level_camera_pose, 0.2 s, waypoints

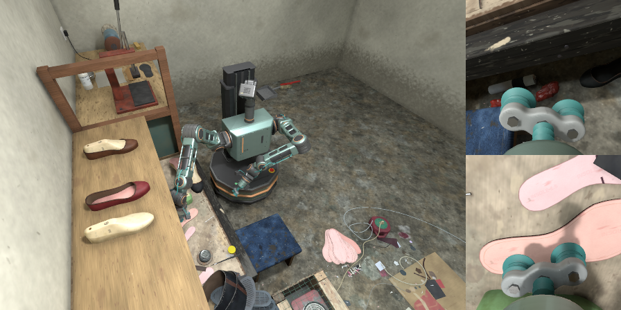R -280 1209 728, 0 100 1, -66 1 -75, 40. L -1 1290 944, -62 62 -48, -18 48 86, 40. Camera 1720, -1 71 71, 100 1 0
R430802432500600501434501425040 L500822486438562452482548586040

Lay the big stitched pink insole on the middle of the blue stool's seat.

R432805437500600501434501425040
